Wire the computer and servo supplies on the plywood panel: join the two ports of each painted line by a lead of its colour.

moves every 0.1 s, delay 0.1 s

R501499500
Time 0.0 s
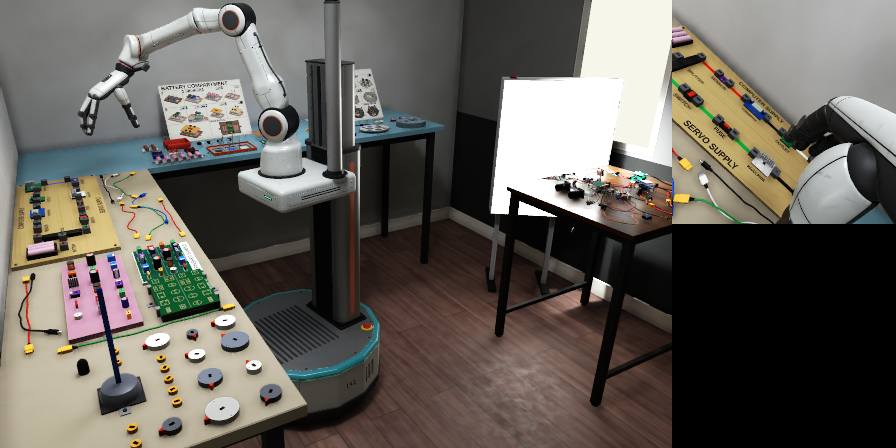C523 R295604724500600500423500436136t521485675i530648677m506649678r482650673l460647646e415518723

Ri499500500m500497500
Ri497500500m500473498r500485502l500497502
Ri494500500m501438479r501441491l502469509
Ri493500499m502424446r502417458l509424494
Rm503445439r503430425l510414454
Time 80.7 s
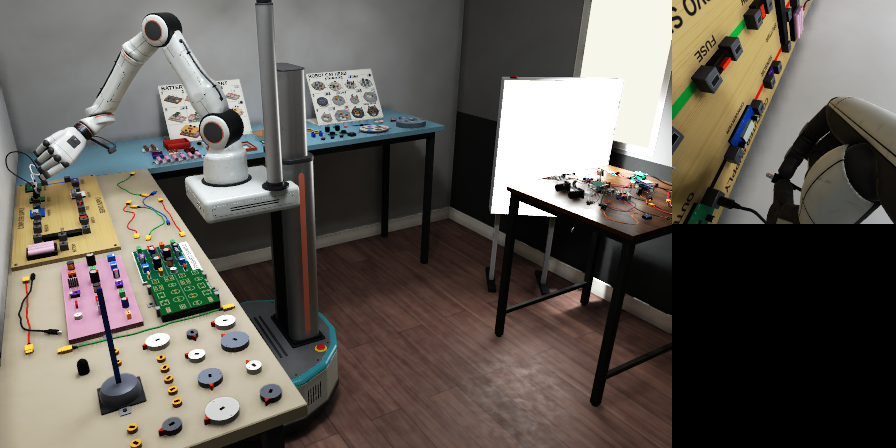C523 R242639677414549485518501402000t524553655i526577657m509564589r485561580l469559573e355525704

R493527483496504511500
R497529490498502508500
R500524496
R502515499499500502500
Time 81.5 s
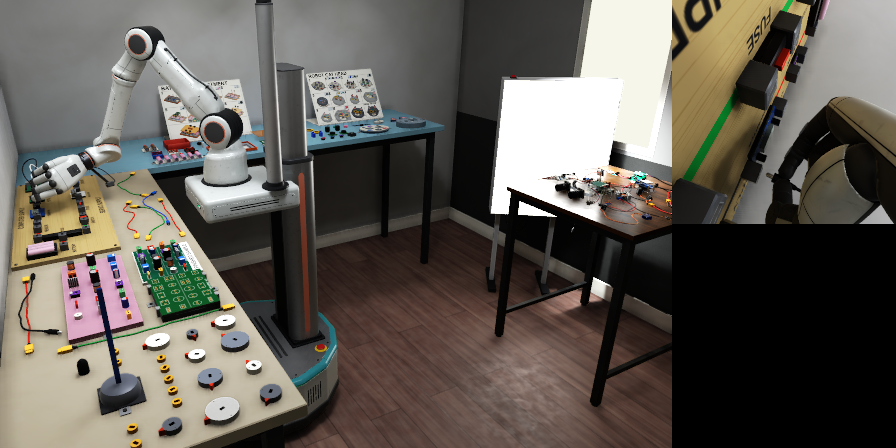C523 R240651672408538486514499401000t526553655i526577657m509564588r486562579l468560572e343533705

hold
hold
R501501501504498502500
R501503502507497504500
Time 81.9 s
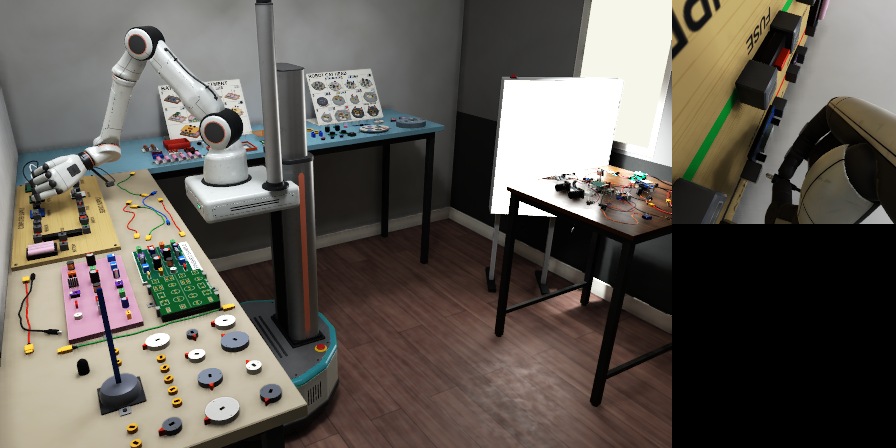C523 R240651672408538486515500401000t525552654i526577657m509564588r486562579l469560572e343533705

R501503501505498503500t502509496m500500501
R501503500t501508496
R501504500
R501506500
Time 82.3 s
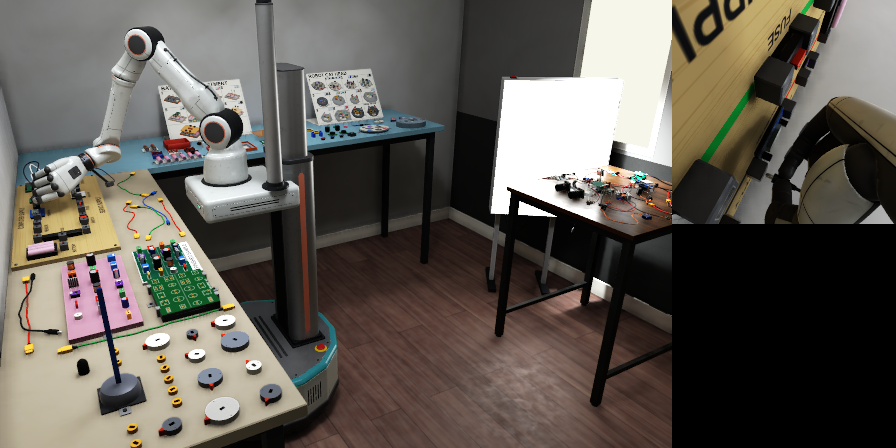C523 R239653672407535486517506402000t525553654i526577657m509564589r486562579l469560572e342534705

R501504500
Rt502508496
Rt502510496i502491495
Rt502512495i502489494
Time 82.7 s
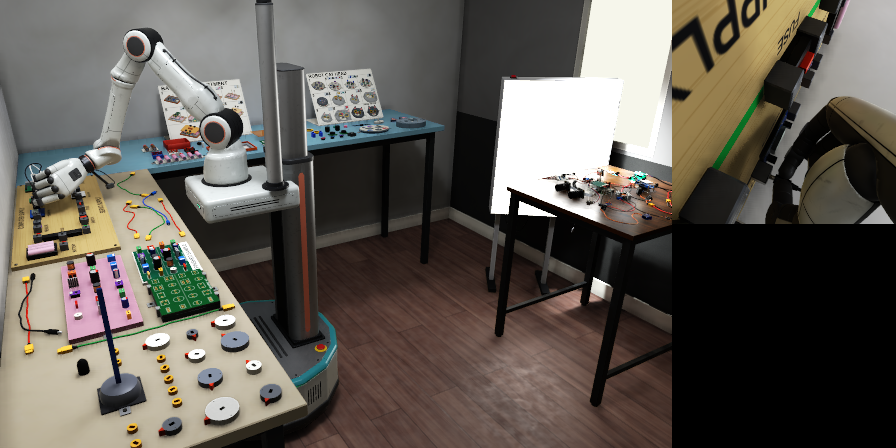C523 R240654672407535486517506402000t525553654i526577657m509564589r486562579l469560572e342535705

Rt503514493i503486492
R501501501500500498500t503516492i503485491
R500502501501500495500t503517491i503484490
R501502501501500493500
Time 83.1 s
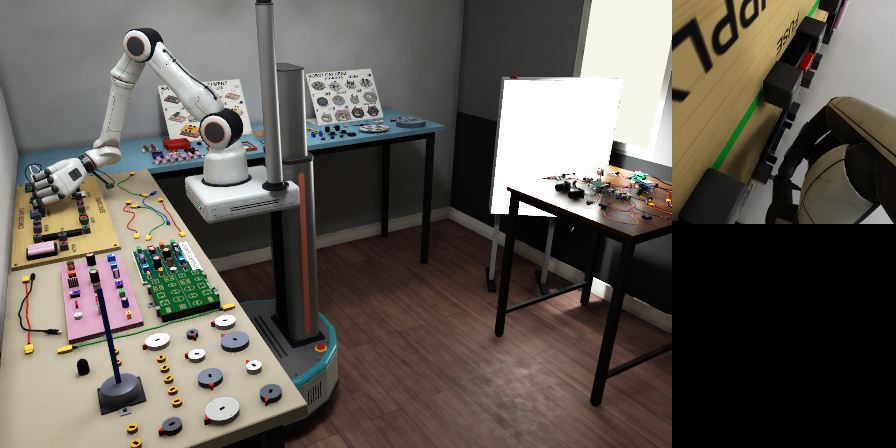C523 R239655672409538486517506402000t525554654i527578657m509564589r486562579l469560572e342534704

R501501501501501493500
R502501502501501493500i499482488
R502502502501500493500
R501501502501500496500
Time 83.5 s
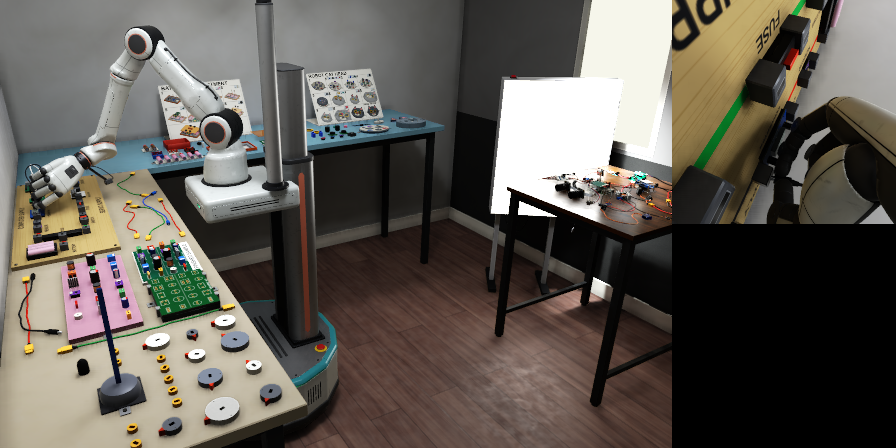C523 R240655672412546487517506402000t524554654i529578658m509564589r486562579l469560572e344533704

Rt505515492
hold
hold
hold
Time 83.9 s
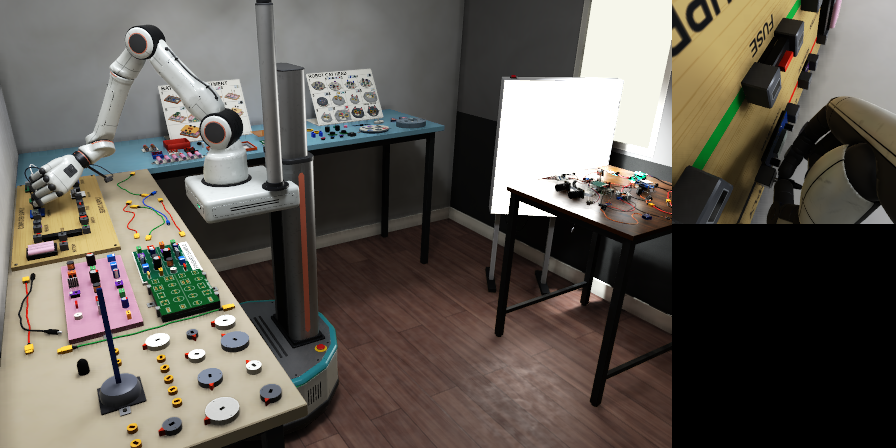C523 R240656672413549488517506402000t524553654i526579658m509564589r486562579l469560572e344532703

hold
Rt503511495i502488492
R500499500500500500500t501503499i501497498
R500496499500500498500t500499500i500501500l500500501
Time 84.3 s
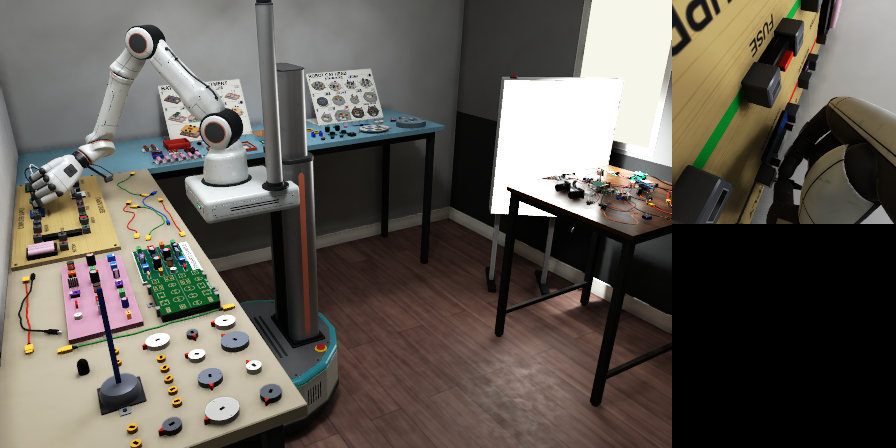C523 R240656672413549488517506402000t524553654i526579658m509564589r486562579l469560572e344532703

R499492499501500496500t500498500i500502501l500500501
R498491499501500495500t499498499i499503500l501500500
R499492499501500495500t500503499i500496498m499498516r500495515l502496512
R499494499501500495500t501506498i501493496m499498513r500496512l502496510
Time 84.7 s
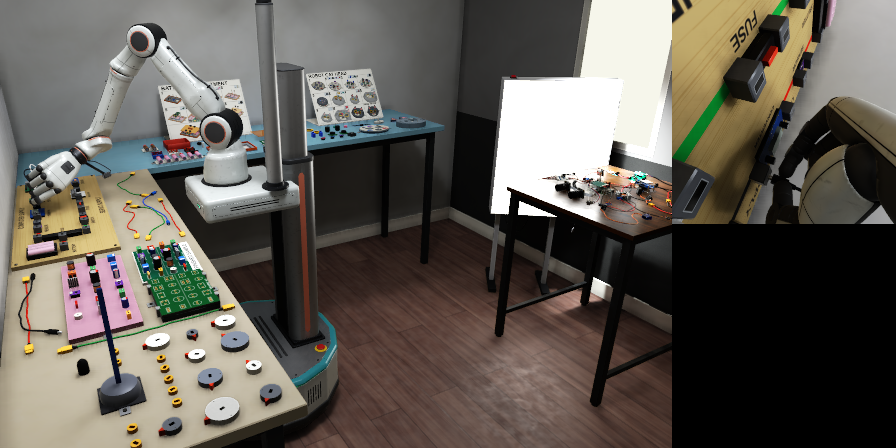C523 R239654672417554489517506402000t524551654i526581658m509564590r486561579l468560572e347530702

R499494499501500495500m500499508r500498507l501498506
Rm500500498r500501498l500501498
R501497500m500500496r500501496
R501499501t500506498i501494498m500500496r500501496l501501497
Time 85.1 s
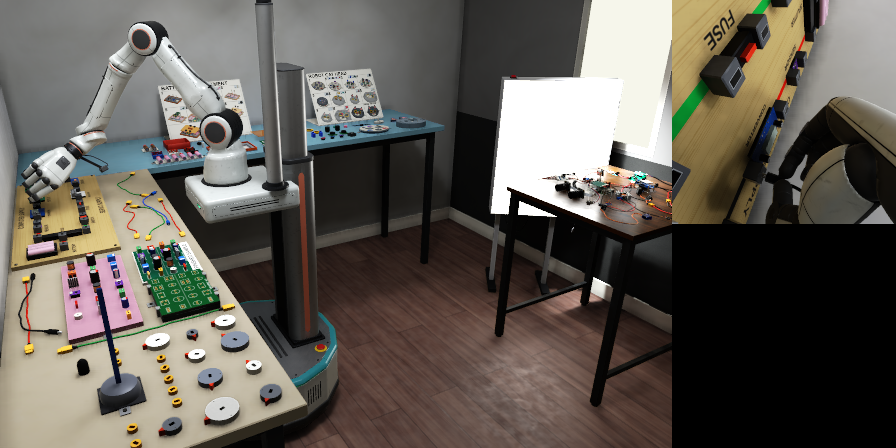C523 R239652672420558489518507402000t524552654i526578657m509562600r486558589l469557580e348529702

R500501502t500507497i501494497m500500496r500501496l501501497
R500503502m500501496r500501496l501501497
R501504502t501508496i501493497m500501497r500501497l500501497
R501505501t502509496m500501497
